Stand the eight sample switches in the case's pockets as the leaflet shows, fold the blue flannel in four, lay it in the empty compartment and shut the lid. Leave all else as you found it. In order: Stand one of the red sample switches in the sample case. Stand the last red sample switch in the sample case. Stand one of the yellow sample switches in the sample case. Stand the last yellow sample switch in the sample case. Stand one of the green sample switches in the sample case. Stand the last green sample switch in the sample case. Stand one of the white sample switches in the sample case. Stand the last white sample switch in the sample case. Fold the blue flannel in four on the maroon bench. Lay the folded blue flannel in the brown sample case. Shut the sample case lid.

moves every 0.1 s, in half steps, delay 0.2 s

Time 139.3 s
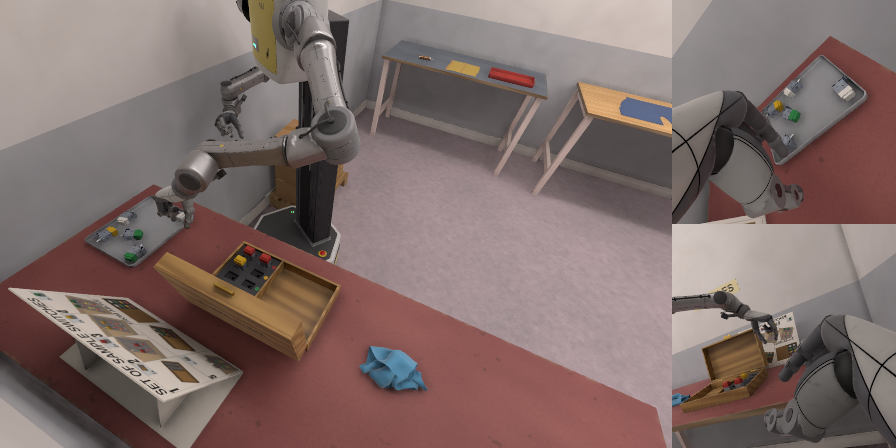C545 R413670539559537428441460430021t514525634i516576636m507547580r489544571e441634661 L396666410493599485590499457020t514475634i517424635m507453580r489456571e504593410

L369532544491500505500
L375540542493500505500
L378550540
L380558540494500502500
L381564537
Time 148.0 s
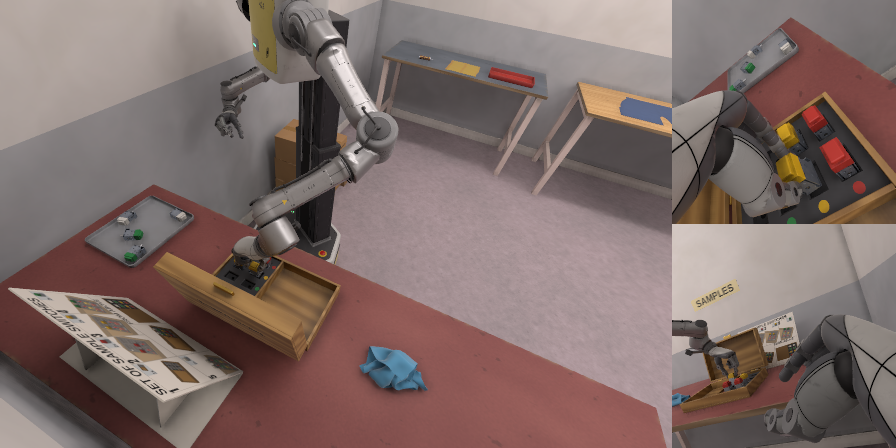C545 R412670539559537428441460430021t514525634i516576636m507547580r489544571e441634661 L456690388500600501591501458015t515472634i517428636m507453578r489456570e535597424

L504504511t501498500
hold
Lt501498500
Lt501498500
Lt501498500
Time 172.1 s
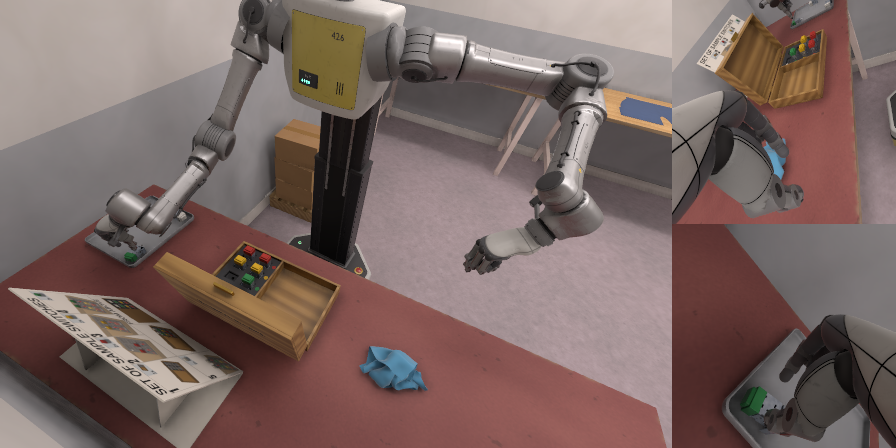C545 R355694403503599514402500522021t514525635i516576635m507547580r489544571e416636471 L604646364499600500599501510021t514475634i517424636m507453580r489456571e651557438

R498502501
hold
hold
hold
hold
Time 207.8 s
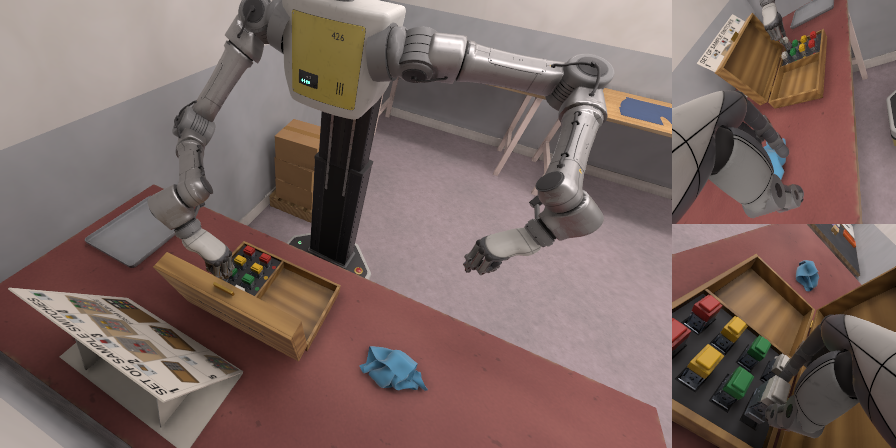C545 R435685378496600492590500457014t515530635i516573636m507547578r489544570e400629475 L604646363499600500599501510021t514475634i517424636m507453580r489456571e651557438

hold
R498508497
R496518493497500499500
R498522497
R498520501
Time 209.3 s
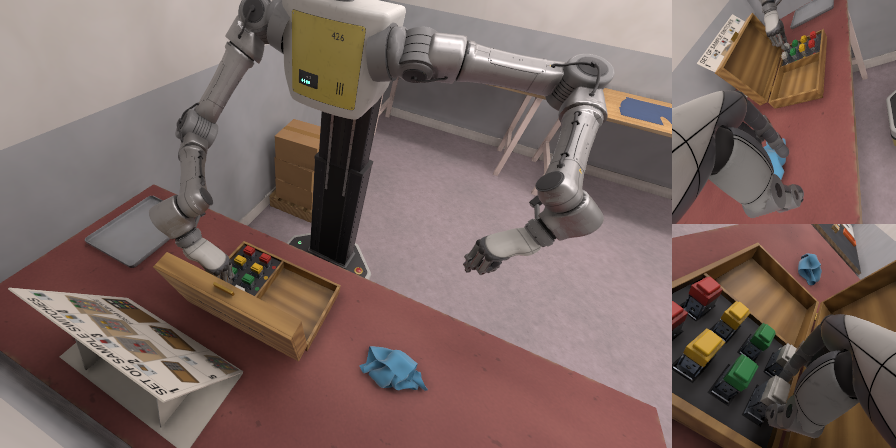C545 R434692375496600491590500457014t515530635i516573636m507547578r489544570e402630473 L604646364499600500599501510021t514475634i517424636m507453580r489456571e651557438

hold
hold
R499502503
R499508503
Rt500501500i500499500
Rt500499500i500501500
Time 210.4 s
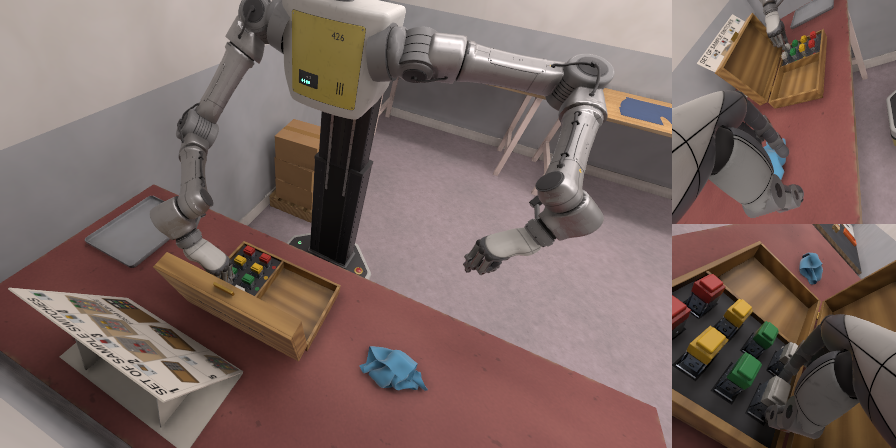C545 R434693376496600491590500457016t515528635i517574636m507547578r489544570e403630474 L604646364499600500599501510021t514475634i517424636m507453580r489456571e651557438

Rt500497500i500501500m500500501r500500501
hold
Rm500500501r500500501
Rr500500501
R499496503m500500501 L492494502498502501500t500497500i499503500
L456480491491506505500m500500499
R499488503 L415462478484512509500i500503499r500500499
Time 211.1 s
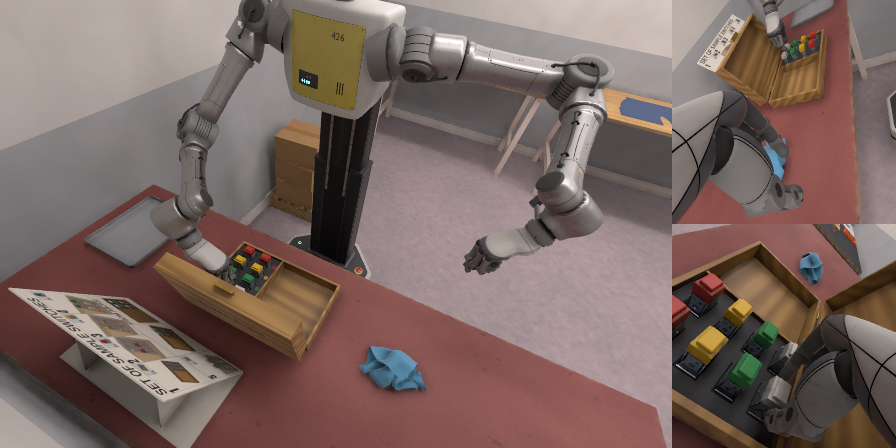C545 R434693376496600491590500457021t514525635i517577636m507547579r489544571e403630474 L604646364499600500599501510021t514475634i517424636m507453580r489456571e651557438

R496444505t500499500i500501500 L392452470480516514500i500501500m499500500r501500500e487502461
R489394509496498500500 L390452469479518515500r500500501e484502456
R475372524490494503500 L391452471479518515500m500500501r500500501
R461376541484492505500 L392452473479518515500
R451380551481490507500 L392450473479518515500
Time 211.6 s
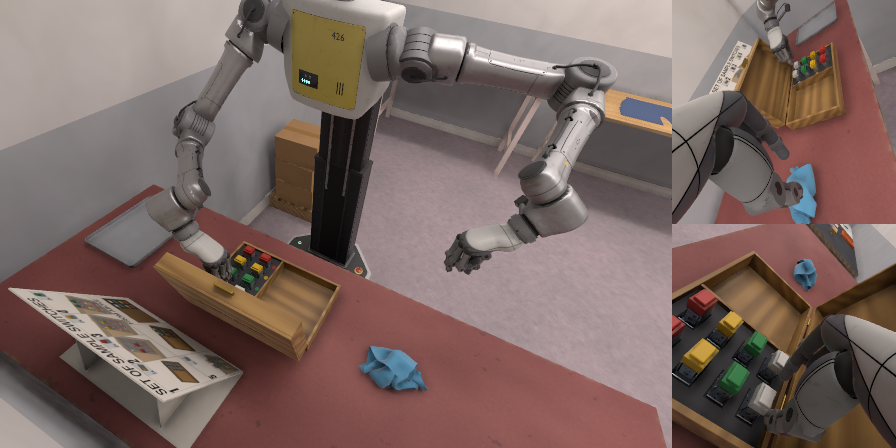C545 R433679376496599489591499458022t514524635i517578636m507547580r489544571e395627477 L581637355490599487599510497017t515472634i516426636m506453580r489457572e648557429

R448382553479490508500 L392452470479518515500
R445382553479488508500 L391452468479518515500e473534446
R445384553478488506500 L391454468478518518500e468546445
R447384552478488506500e450456552 L391454468478518518500
R448384553479488508500e453456550 L391454468477516516500
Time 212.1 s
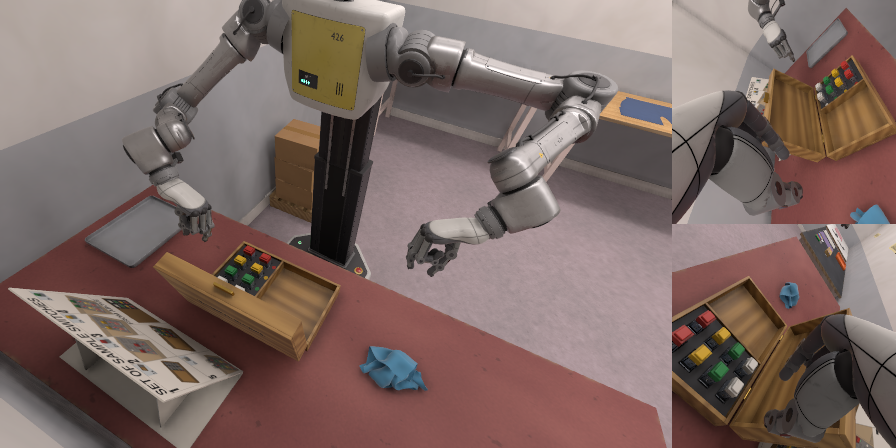C545 R420648388491595470594498467022t514524635i517578636m507547580r489544571e379618492 L553624346475593472596519479017t515472634i516426636m507453580r489456572e642563416

R446382554479488508500 L391452468479516515500
R445384553479488508500 L390454469479518515500
R445384553479490508500 L390454469479518515500
R449392548481490507500 L398458472480516514500
R468430532488492503500 L434472483487510510500
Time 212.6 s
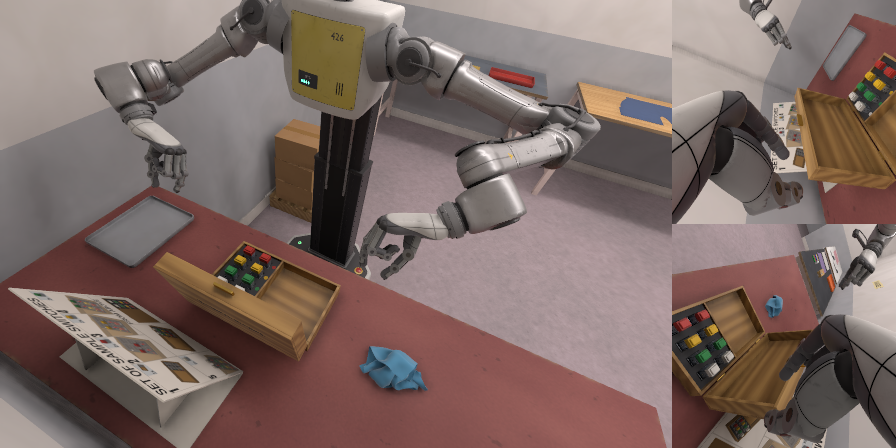C545 R406618399489586450597499477022t514524635i517578636m507547580r489544571e367605507 L525613336459582461588525460017t515472634i516426636m507453580r489456572e629578400

R487472514
L498496501
hold
hold
hold
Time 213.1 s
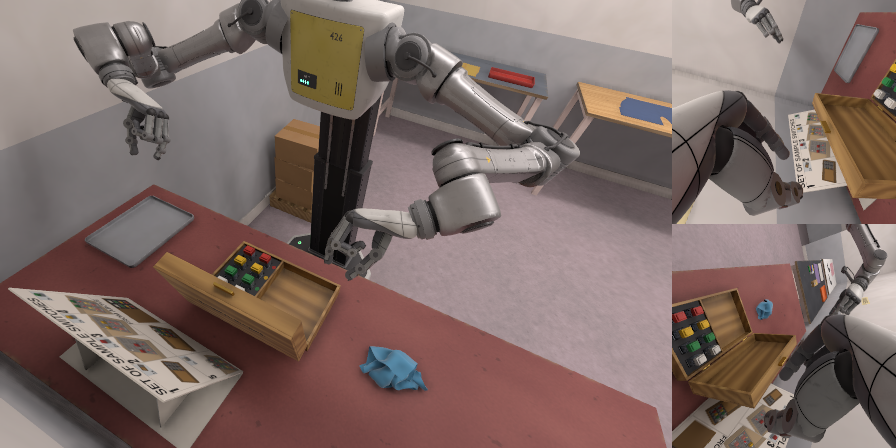C545 R400606404489582444598499481022t514524635i517578636m507547580r489544571e364600511 L513608332452577458584526453017t515472634i516426636m507453580r489456572e623582395

L501500502
L502500503
hold
hold
hold
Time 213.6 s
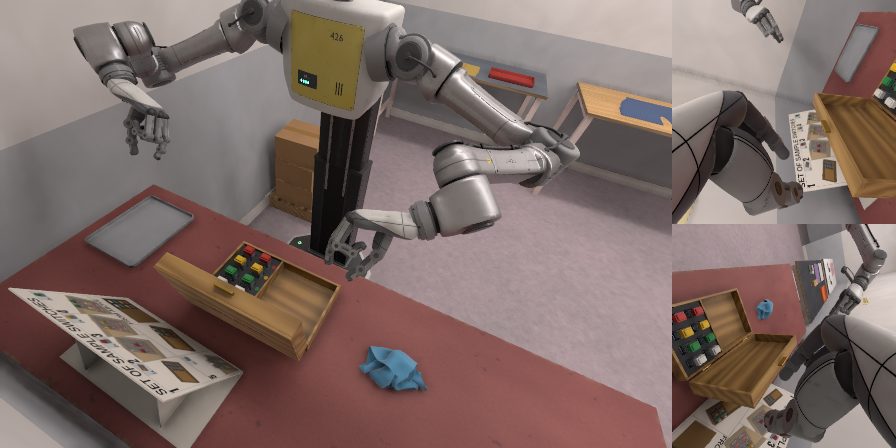C545 R400606404489582444598499481022t514524635i517578636m507547580r489544571e364600511 L513608332452577458584526453017t515472634i516426636m507453580r489456572e624582396

hold
B499502501
B494508504
B488517508
B481526513
B475534517
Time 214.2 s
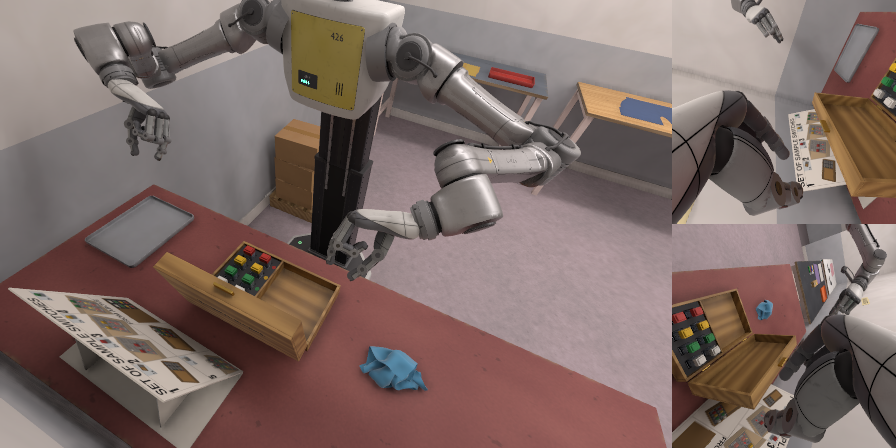C545 R402606403490582444598499481022t514524635i517578636m507547580r489544571e368600510 L516609332453577457585526453017t515472634i516426636m507453580r489456572e629582398

B469542521
B465548524
B461552526
B459554528
B458555529
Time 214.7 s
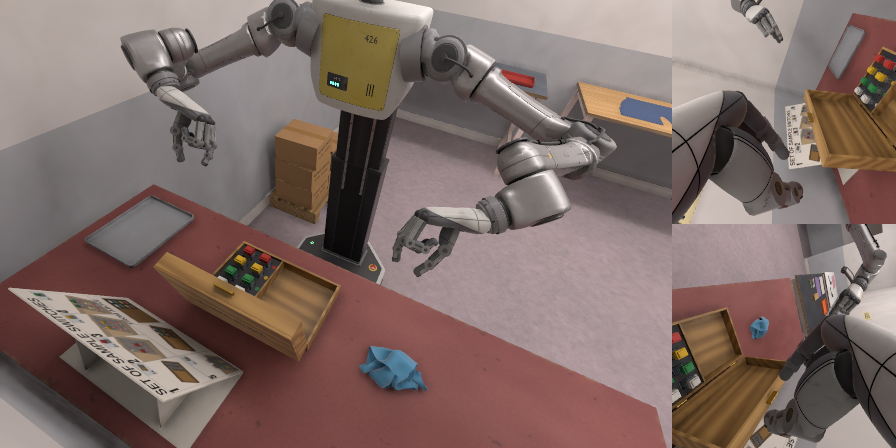C545 R436606400494582443599499489022t514524635i517578636m507547580r489544571e395600504 L555608337456577454588526460017t515472634i516426636m507453580r489456572e664582412

B458555529
B460554527
B462551526
B466546523
B471540520
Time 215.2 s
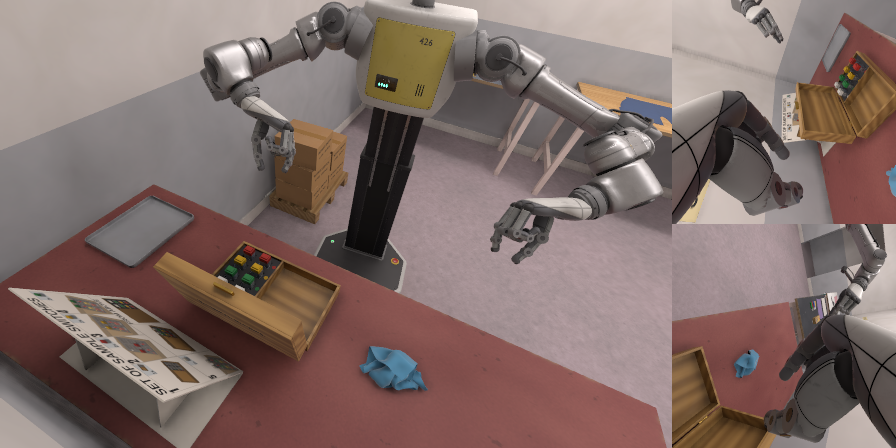C545 R482605400499582443600500498022t514524635i517578636m507547580r489544571e430600498 L606608349460577450591527468017t515472634i516426636m507453580r489456572e707582433

B477532516
B482524512
B489515508
hold
hold
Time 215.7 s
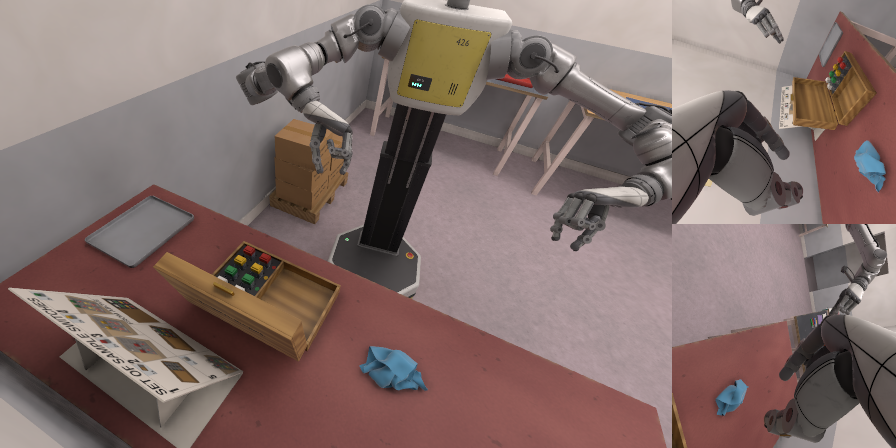C545 R510606401503582443600500504022t514524635i517578636m507547580r489544571e450600497 L637608358463577447593527474017t515472634i516426636m507453580r489456572e729582446

hold
hold
hold
hold
E496490
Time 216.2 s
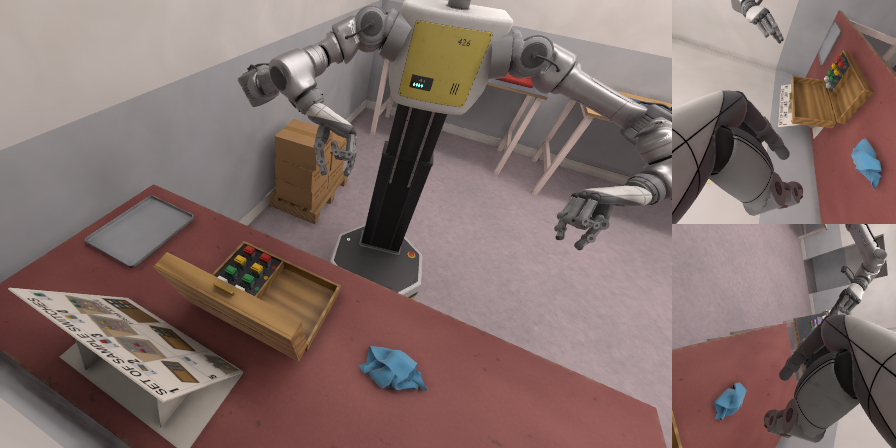C545 R510606401503582443600499505022t514524635i517578636m507547580r489544571e450600497 L637609358464577447593526474017t515472634i516426636m507453580r489456572e730582447

E487470
E478450
R496500501 L496498501 E475446
E482460
hold
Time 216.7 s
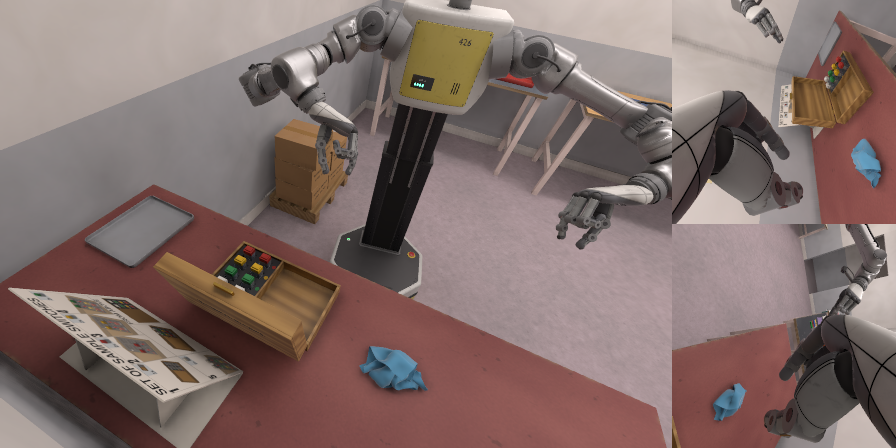C545 R511606401503582443600499505022t514524635i517578636m507547580r489544571e450600497 L638608358464577447593526474017t515472634i516426636m507453580r489456572e730582447

hold
hold
hold
hold
hold
hold
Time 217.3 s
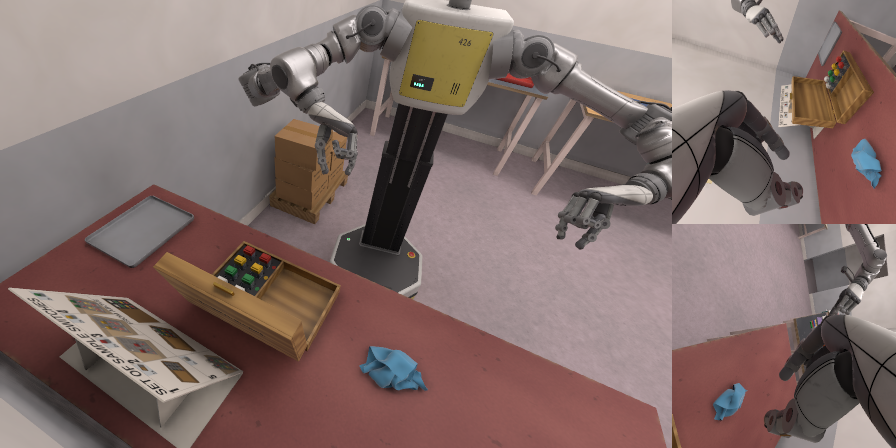C545 R511606401503582443600499505022t514524635i517578636m507547580r489544571e450600497 L638608358464577447593526474017t515472634i516426636m507453580r489456572e730582447

R502504504e500508496 L500504504e497510497
R502516504e500518496 L502514504e497520497
R499528503e500530496 L501528502e496532495
R498536501e502540495 L498536501e496542495
R499546503e503546497 L499546503e496550495
R499554503e503552501 L499554503e497554497
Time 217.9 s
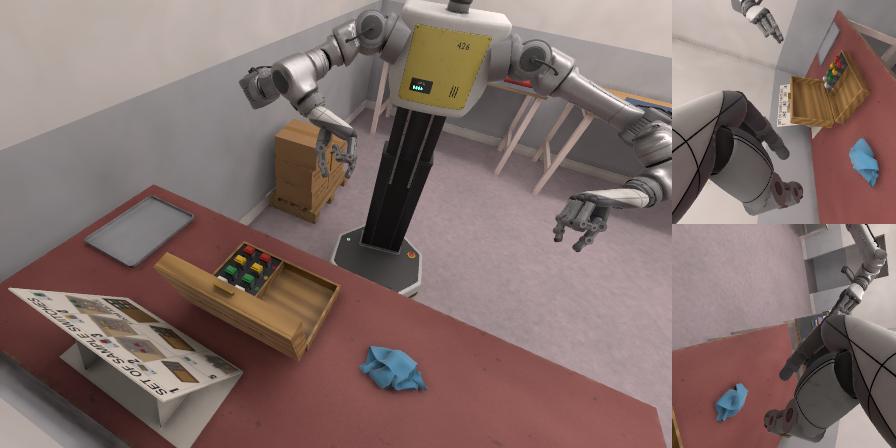C545 R511610401503582443600500505022t514524635i517578636m507547580r489544571e450605497 L638613359464577447593526474017t515472634i516426636m507453580r489456572e730588447

R500554504e502550499 L502552504e497552497
R502550504e503550497 L500548504e497552497
R501544502e503546497 L499544503e497548497
R499540503e502542495 L499540503e496544495
R499540503e500542496 L501538502e497544497
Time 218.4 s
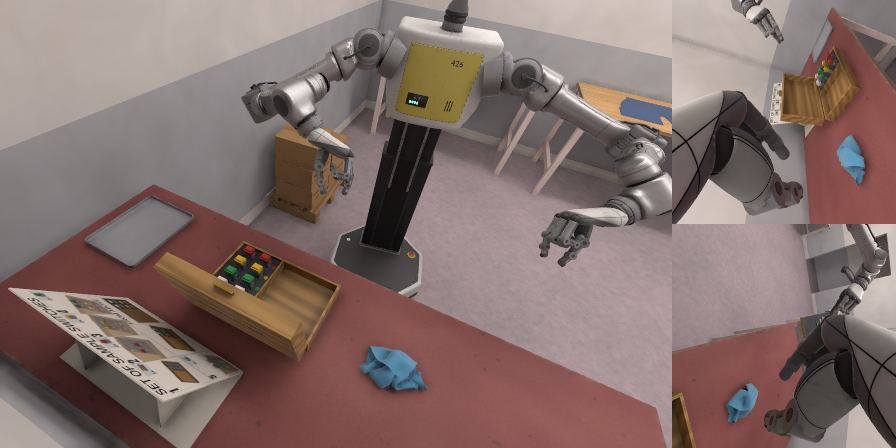C545 R511624401503582443600499505022t514524635i517578636m507547580r489544571e450618497 L638627359464577447593526474017t515472634i516426636m507453580r489456572e730601447

R499542503e500544496 L501542502e497546497
R501538502e500542496 L501540502e496546495
R501540502e500542496 L499538503e497544497
R500542504e501544497 L499540503e497546497
R500542504e501544497 L499540503e497546497
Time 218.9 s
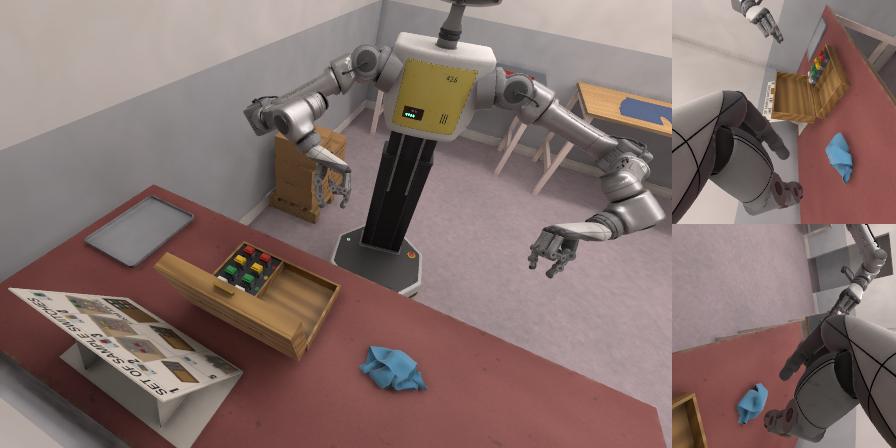C545 R511635401503582443600499505022t514524635i517578636m507547580r489544571e450629497 L638638358464577447593526474017t515472634i516426636m507453580r489456572e730612447

R499538503e500542496 L501540502e497544497
R499540503e502542495 L502540504e498544496
R499542503e501544497 L501542502e497546497
R501542502e503544497 L499540503e497546497
R501536502e502540495 L499536503e497542497
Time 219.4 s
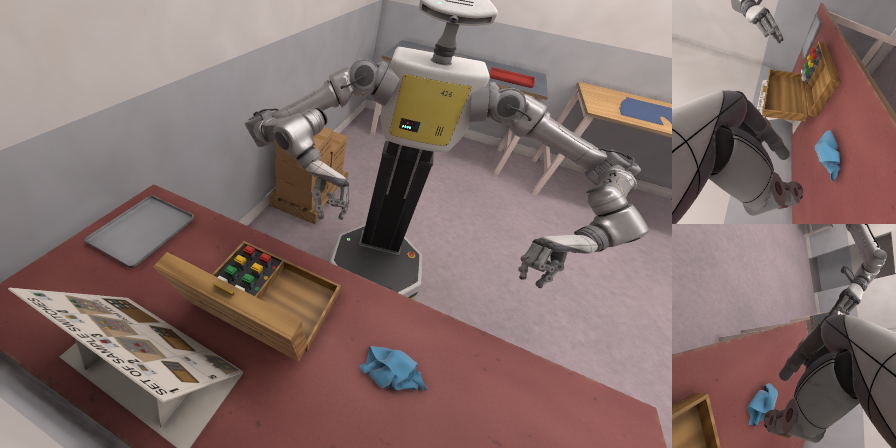C545 R511646401503582443600499505022t514524635i517578636m507547580r489544571e450640497 L638649359464577447593526474017t515472634i516426636m507453580r489456572e730623447

R499532503e500538496 L499532503e498538496
R499526503e499534492 L501526502e498536494
R501518502e499524492 L499516503e498526494
R501506502
hold
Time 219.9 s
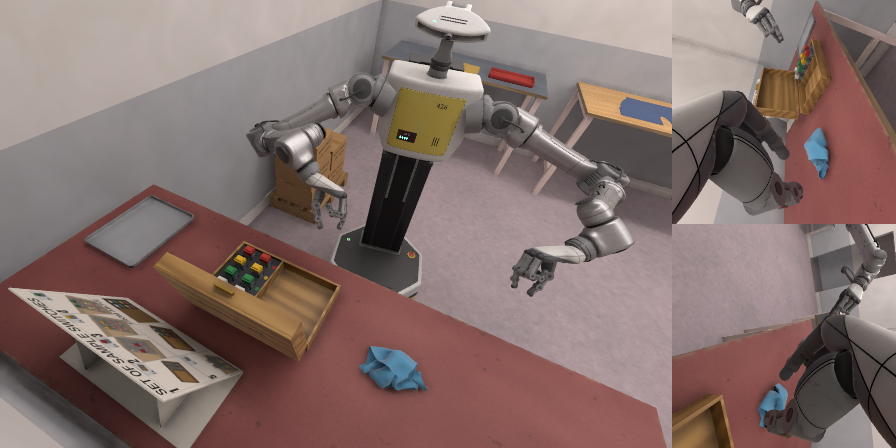C545 R511655401503582443600499505022t514524635i517578636m507547580r489544571e450649496 L638658358464577447593526474017t515472634i516426636m507453580r489456572e730632447

L502500504
hold
hold
L474508478516486507500t500499500i500501500
L451518455531472513500
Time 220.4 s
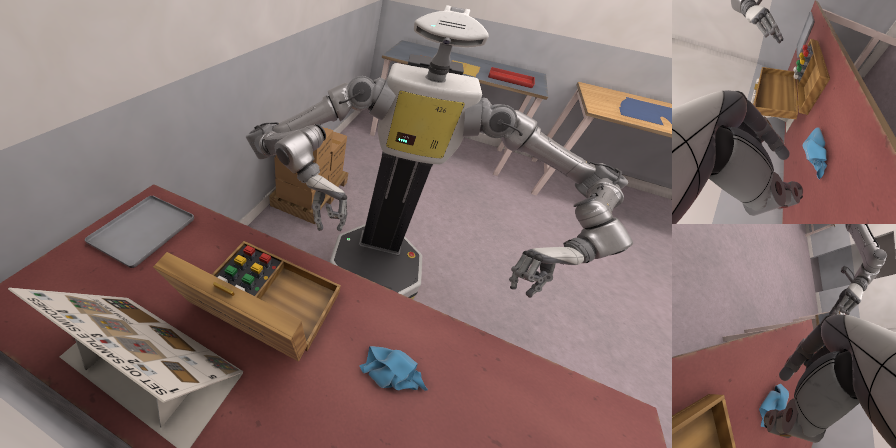C545 R511655401503582443600499505022t514524635i517578636m507547580r489544571e450649496 L638658359464577447593526474017t515472634i516426636m507453580r489456572e730632447

L441524444539464517500
L443522445539462516500
L445520449537462517500
L446520451538464519500
L447520450538464519500
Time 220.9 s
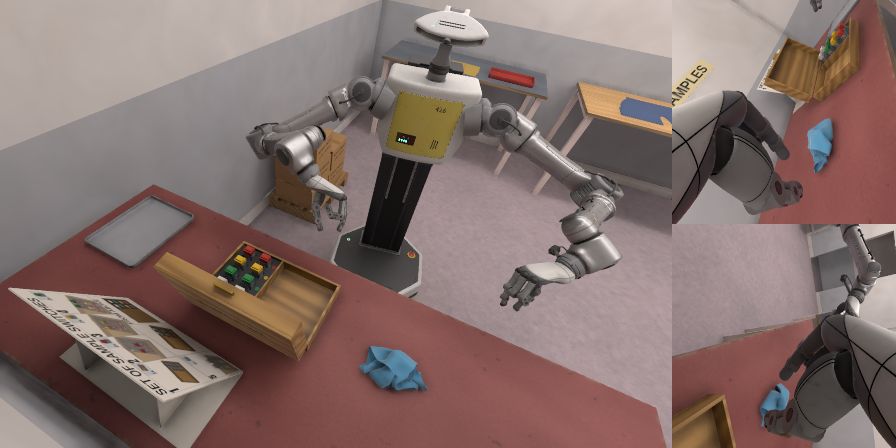C545 R511656401503582443600500505022t514524635i517578636m507547580r489544571e450649496 L626664347465586462591540508015t515471634i516427636m507453580r489456572e719637434

L449522449537462517500
L449522449537462517500
L449522449537462517500
L450520451537462517500
L450522451539462517500
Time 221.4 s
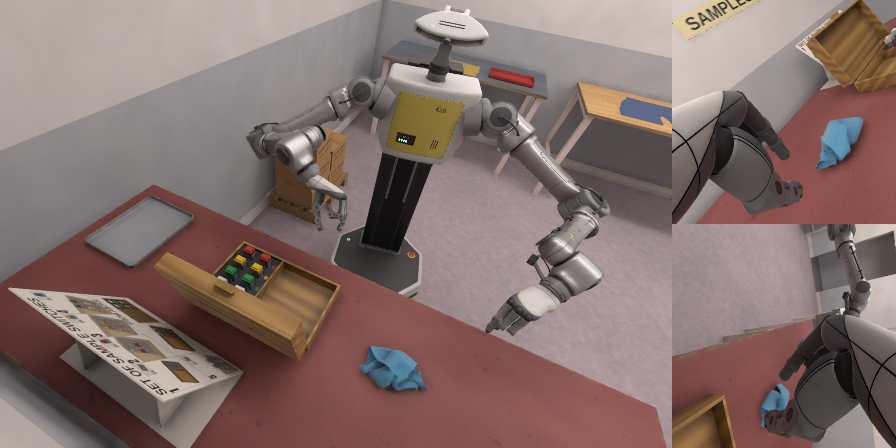C545 R511656401503582443600500505022t514524635i517578636m507547580r489544571e450649497 L613670334460590482574544551015t515471634i516427636m507453580r489456572e704644423

L451522449539462517500
L448526448539462517500
L446528446536462515500
L445534449536464515500
L444550458529468514500
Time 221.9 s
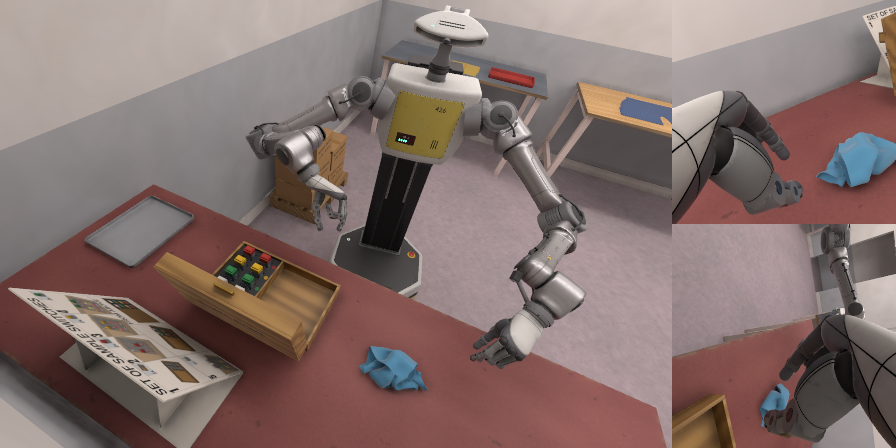C545 R511656401503582443600500505022t514524635i517578636m507547580r489544571e450649497 L600676321449586499546528584015t515471634i516427636m507453580r489456572e685650414

L446568468523474510500
L455578484513484506500
L465574495
L481548501
hold
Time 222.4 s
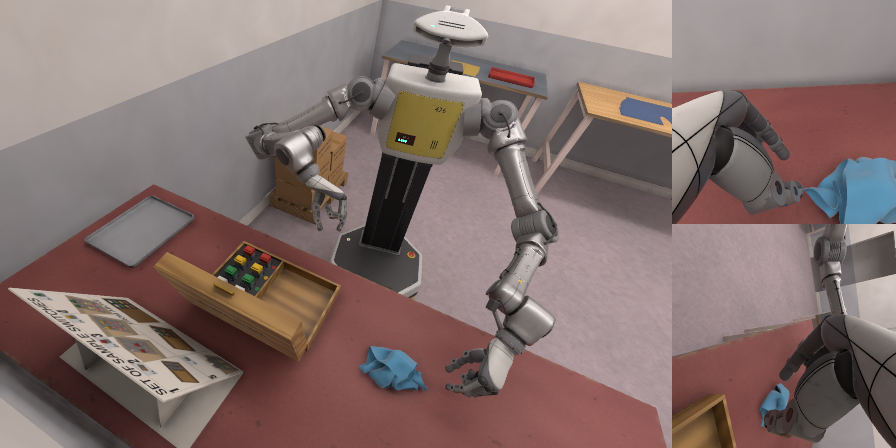C545 R511656401503582443600499505022t514524635i517578636m507547580r489544571e450649497 L586692312440580506525512596015t515471634i516427636m507453580r489456572e665656411

hold
L502498504
L499502503
L493516503
L484530502500498500500
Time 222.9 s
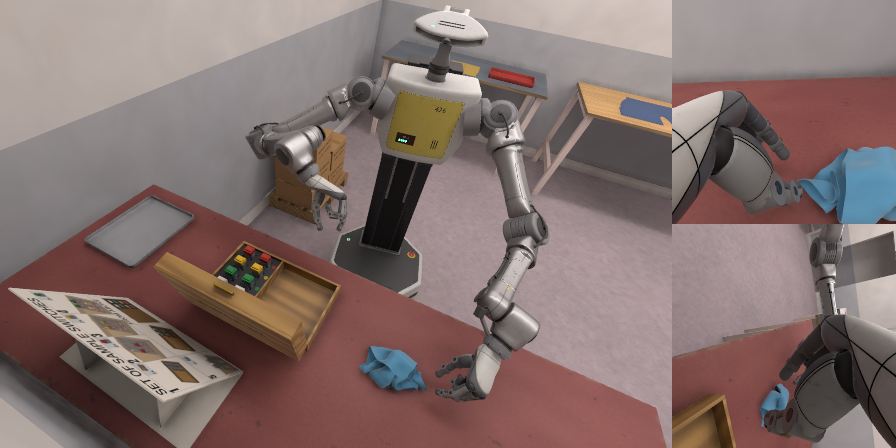C545 R511655401503582443600499505022t514524635i517578636m507547580r489544571e450649497 L584696312440580505525513596015t515471634i516427636m507453580r489456572e664657411

R501498502 L480536504
L482532503
L484528504
L486522503
L491512504
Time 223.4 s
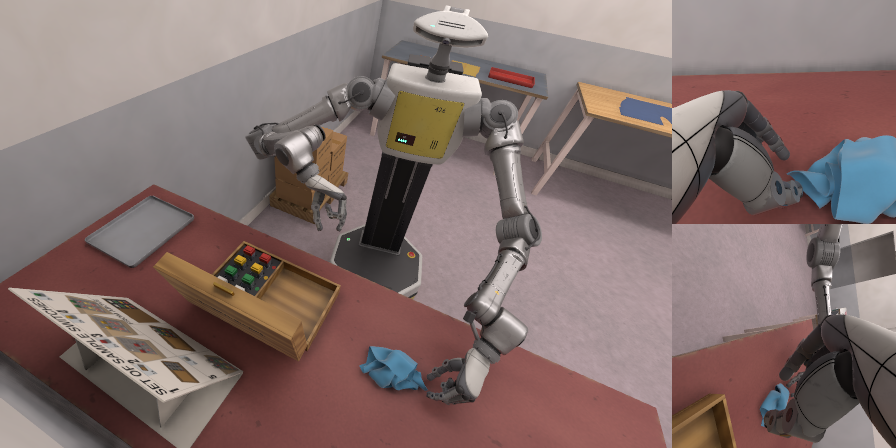C545 R511656401503582443600499505022t514524635i517578636m507547580r489544571e450649497 L580704312440580505524512596015t515471634i516427636m507453580r489456572e658659412

hold
L502500504
Lt500498500i500504500
Lt501495500i500507500
Li501507500
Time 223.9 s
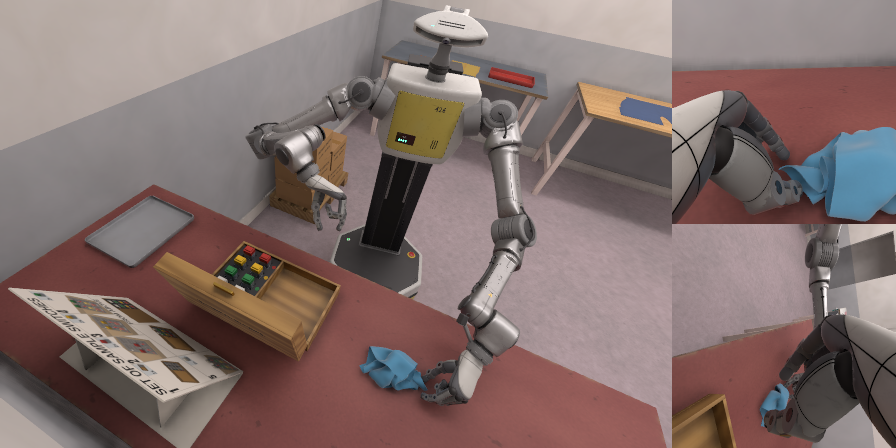C545 R511656401503582443600499505022t514524635i517578636m507547580r489544571e450649497 L578706312440580504524512596014t515470634i516428636m507453580r489456572e656660412

Lt501495500i501507500
Lt501496500i501507500
L502498504500500500500t501496500i501507500
Lt501496500i501507499
Lt501496500i501507499
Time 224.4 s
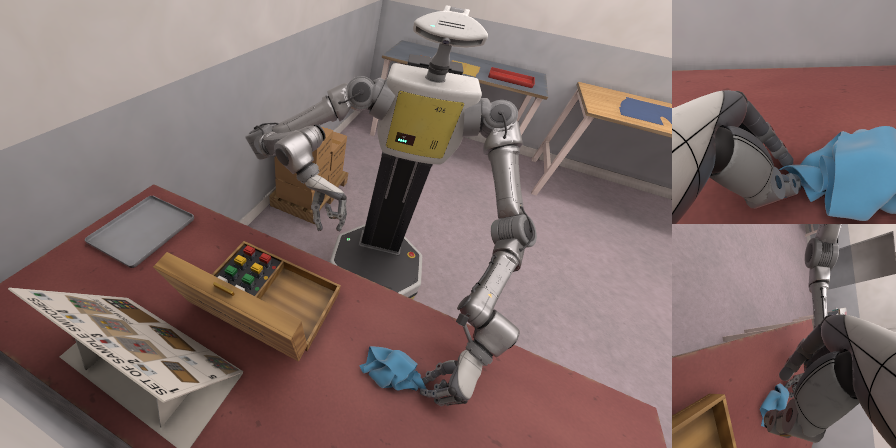C545 R511656401503582443600499505022t514524635i517578636m507547580r489544571e450649497 L578707312441580505524512596001t516463634i518439636m507453580r489456572e656660412

Lt500496500i500506499
Lt501496500i500505499
Lt501494500
Lt501494500
Lt501496499
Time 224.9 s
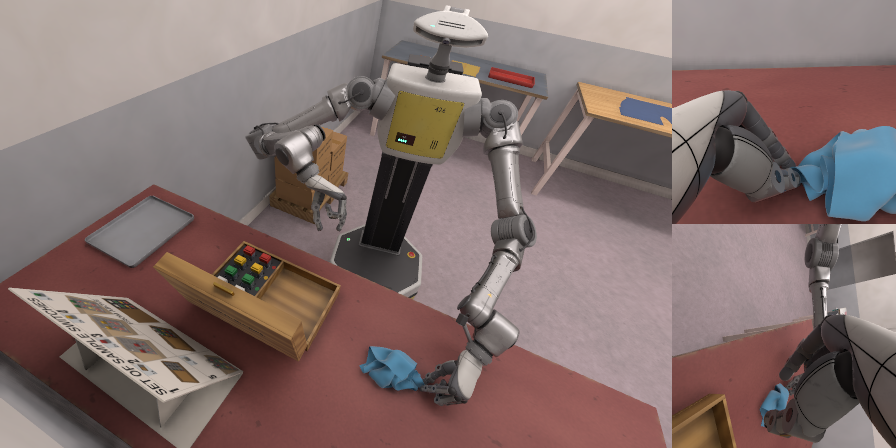C545 R511656401503582443600499505022t514524635i517578636m507547580r489544571e450649497 L578707312441580505524512596000t517460635i518445636m507453580r489456572e656660412

Lt502483494i503516494m500500498r500500498
Lt503475490i505524489m500500496r500500497
Lt503475490r500500497
Lt503475490m500500497r500500497
Lt503474490m500500497r500500497
Lt503474490i505524489m500500497r500500497
Lt503473489i505525488m500500497r500500497
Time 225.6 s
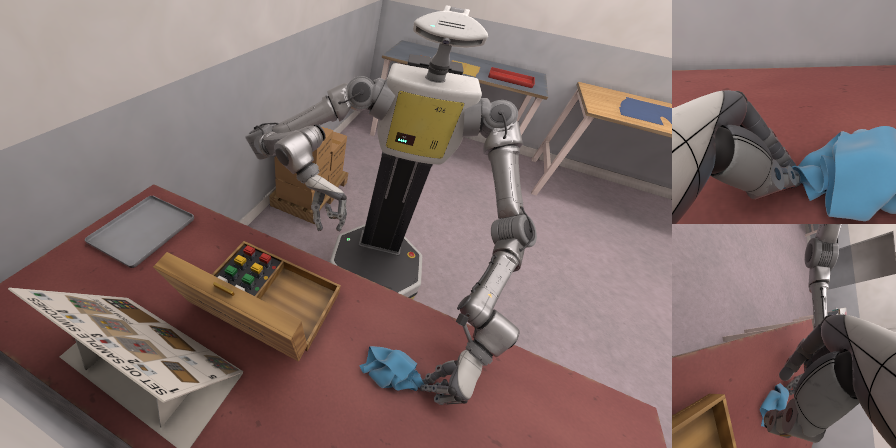C545 R511656401503582443600499505022t514524635i517578636m507547580r489544571e450649497 L578707312441580505524512596000t517459635i518446635m507453576r489456568e656660412

Lt503472488m500500497r500499497
Lt503470488i505526487m500500497r500499497
Lt504470487i506527486m500500497r500499497
L503496503t504469487i506528486m500500497r500499498
Lt504468486i506529485m500499498r500499498
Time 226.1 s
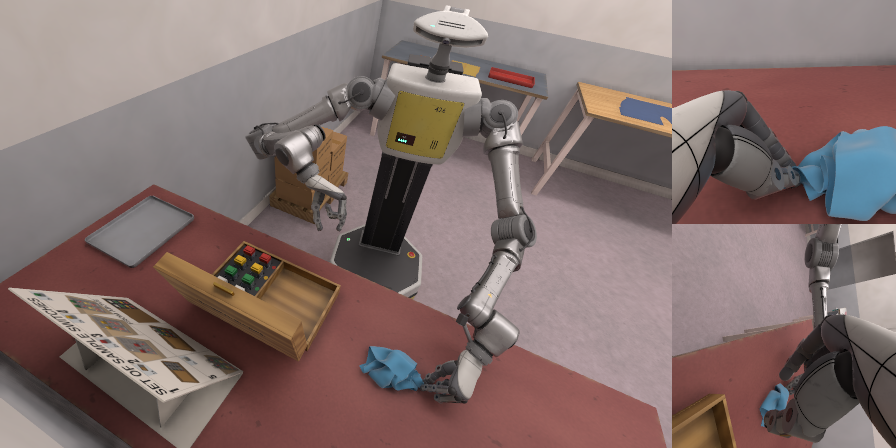C545 R511656401503582443600499505022t514524635i517578636m507547580r489544571e450649497 L578707312441580505524512596000t517459635i518446635m507453571r489455563e656660412

Lt504467485i506530484r500498499
Lt504466485m500499499
Lt504466484i506531483
Lt505465484i507532482
Lt505464483i507533481
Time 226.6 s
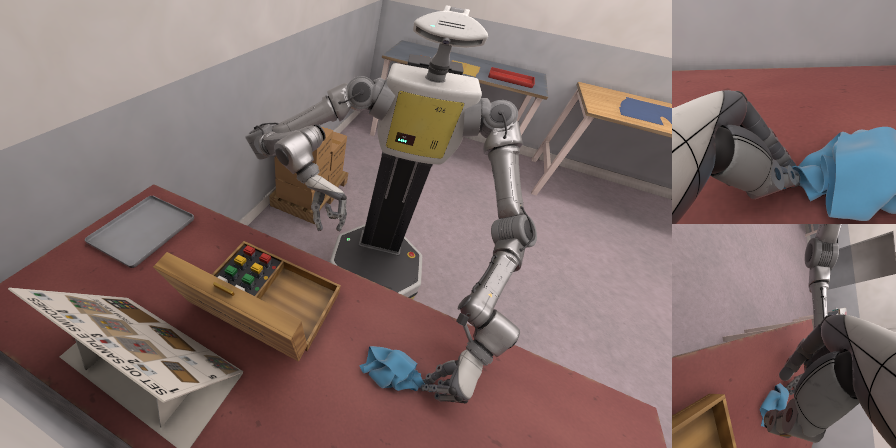C545 R511656401503582443600499505022t514524635i517578636m507547580r489544571e450649497 L578707312441580505524512596000t517459635i518446635m507451568r489453560e656660412

Lt505462481i507535479
L503478503t505461480i508537478
L503444501t505461480e514478488
L502418504t506459478i509539475
L499410509t507455475i510543472
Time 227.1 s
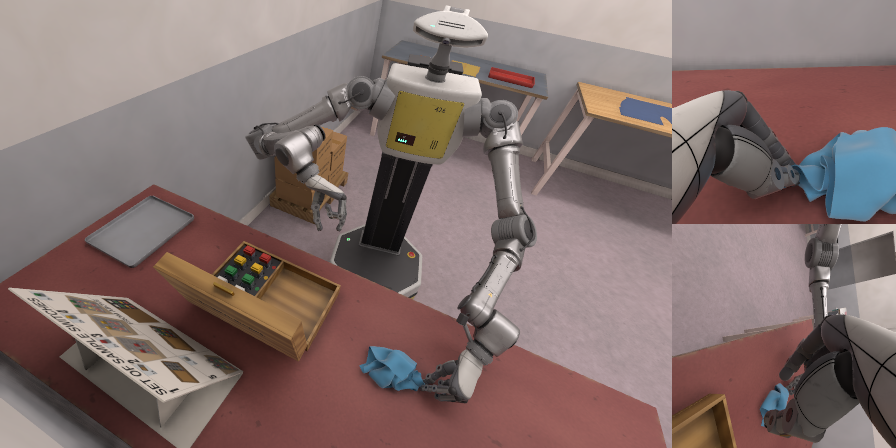C545 R511656401503582443600499505022t514524635i517578636m507547580r489544571e450649497 L579704312440580504524513596000t517458635i518445636m507451568r489453560e658658411

L493402516t507455474i510543471
L492392523t507455474
L489384532t506455474i510543470
L485380538t507455474
R520504496498504501500 L483380544t507455474
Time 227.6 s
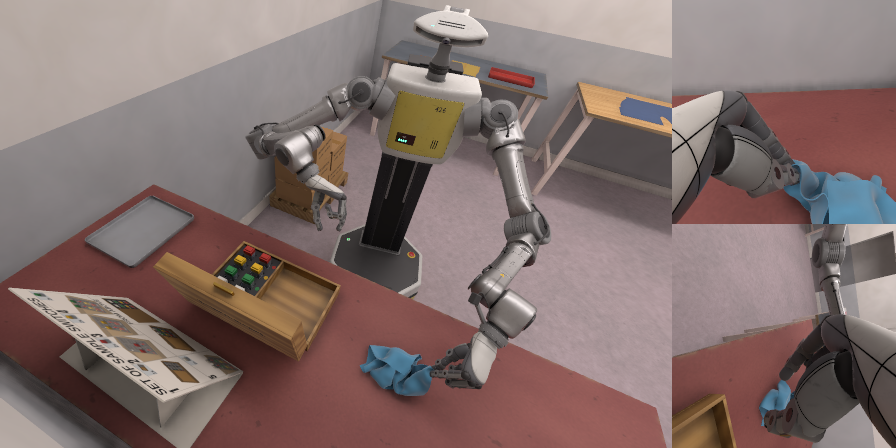C545 R511656401503582443600499505022t514524635i517578636m507547580r489544571e450649497 L577679315441580504524513596000t517457635i518446635m507451568r489453560e665653409

R549514487494508502500 L484382545t506456474e514456481
R572520481492510501500 L485380547501500497500t506456474
R580522480490512502500 L487380548500496494500t506456474
R580524480489514500500 L490388554497486486500t506456474
R580524480487512501500e559562459 L494402561491472478500t506456474
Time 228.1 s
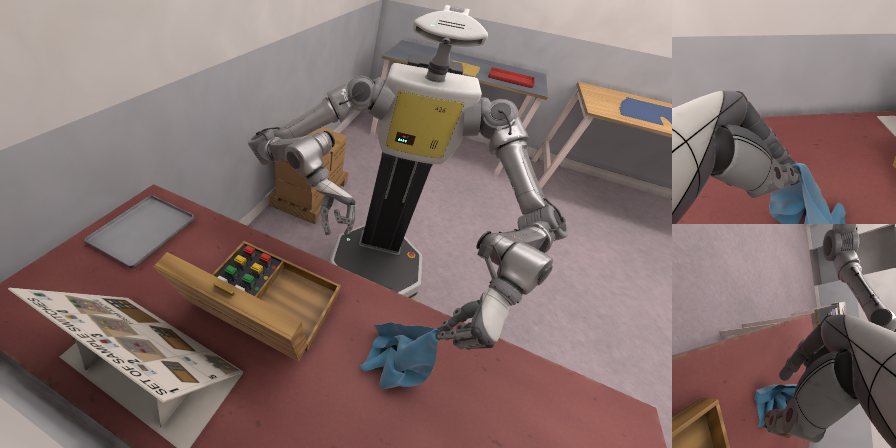C545 R521659398500580440600500499022t514524635i517578636m507547580r489544571e456656491 L573649326442581503523512597000t517457635i518445635m507451568r489453560e669643405

R580522480487512501500 L497422562488462470500t506456474
R580522480488512503500 L502442558486458465500t506456474
R580524480490514502500 L504452552486456460500t506456474
R582524478489514500500 L504458552486454460500t506456474
R565518484492510501500 L504466542487462468500t506456474
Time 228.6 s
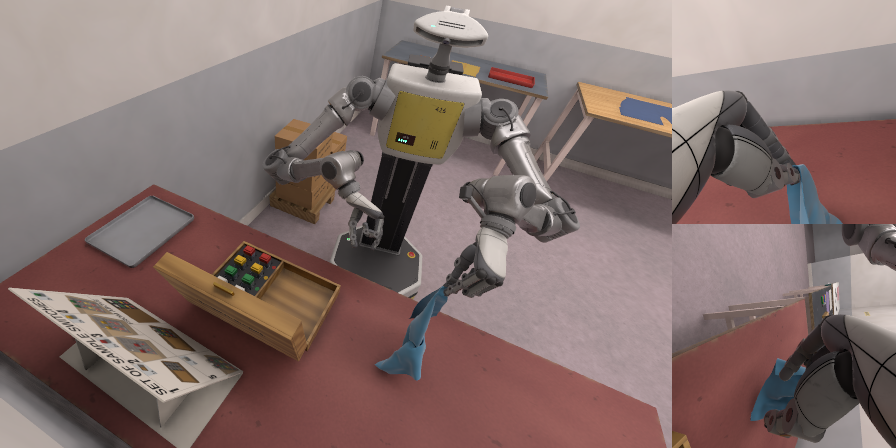C545 R540665392491574433599501488022t514524635i517578636m507547580r489544571e472670481 L573628339464591481497520598000t517456635i518445635m507451568r489453560e662631400

R535508495 L501482523493480483500t506456474
L501494508t506456474i510544470
R503498501497500499500 Lt506456474
R501498502 Lt506456474
Lt506456474
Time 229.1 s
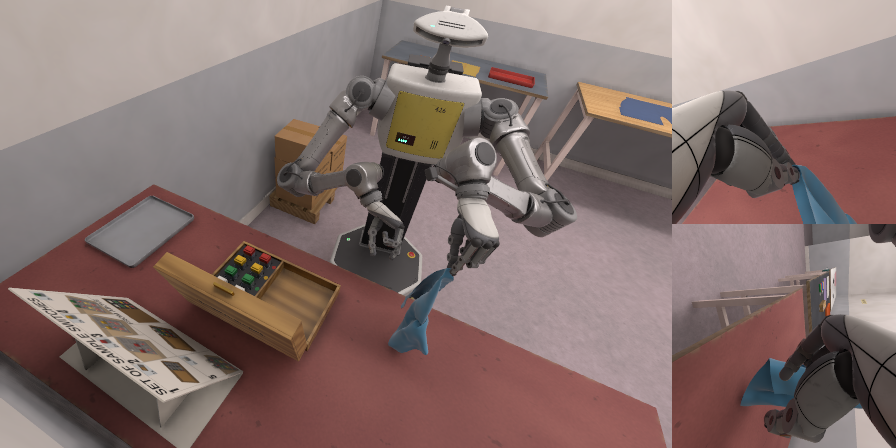C545 R551668390487571431598501482022t514524635i517578636m507547580r489544571e480675478 L574623345485594469481528594000t517456635i518445635m507451568r489453560e654625398

Lt506456474
Lt506456474
R503500501 L499500503t506456474
Lt506456474
L501500502t506456474
